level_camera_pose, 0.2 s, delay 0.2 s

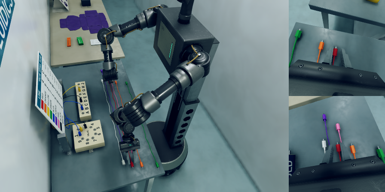R -198 1109 1205, -19 77 61, 95 0 30, 23. L 11 1110 523, 18 77 -62, -96 0 -28, 23. Base. Camera 1155, 5 73 68, 100 -8 0
R451777551481577561595500530023 L503777381518577438404500472023 B500500500

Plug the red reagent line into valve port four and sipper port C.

R451782551481577562596500529023 L503782381520577439405500470023
